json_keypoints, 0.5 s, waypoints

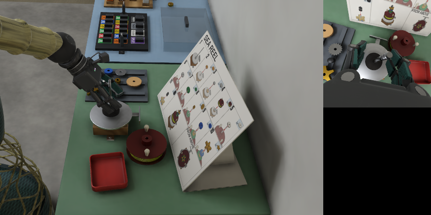R 601 83 108, 59 16 -79, 27 -96 1, 64. Camera 926 -758 881, -15 73 -67, 97 25 6
{"arm": {"points": [530.0, 63.0, 202.8, 589.7, 123.0, 107.9, 612.7, 42.0, 108.5]}}

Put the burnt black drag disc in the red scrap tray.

{"arm": {"points": [529.3, 62.9, 177.2, 588.9, 123.0, 82.3, 612.0, 42.1, 82.9]}}
